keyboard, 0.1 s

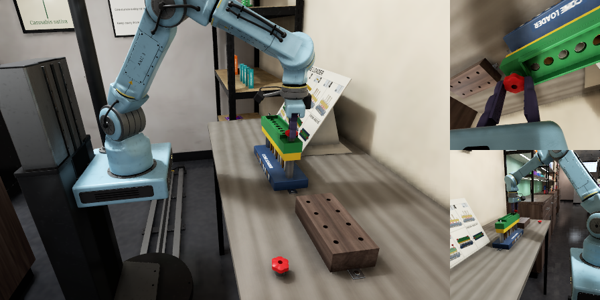R 171 257 707, 0 100 0, 14 0 99, 30. Base. Camera 428, -2 40 91, 100 4 0

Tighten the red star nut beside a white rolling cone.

> d2 s2 e12 x30
